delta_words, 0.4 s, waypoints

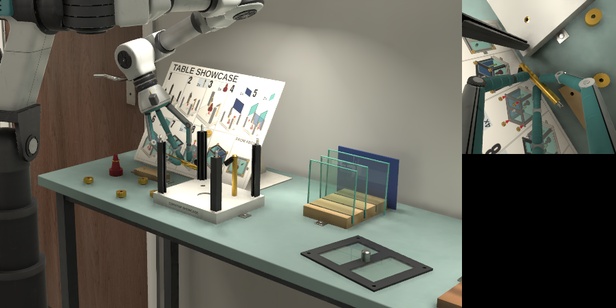R -124 580 1902, 41 90 -16, -84 44 32, 17, tips 0 -25 200, 10 1 198, -10 1 198. Base. Camera 637, 0 28 96, 100 -1 0

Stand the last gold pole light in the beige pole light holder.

R left 144 up 40 away 25 ccw 20 tipright 5 close 15t500500500i485499495m515498495 B500500500
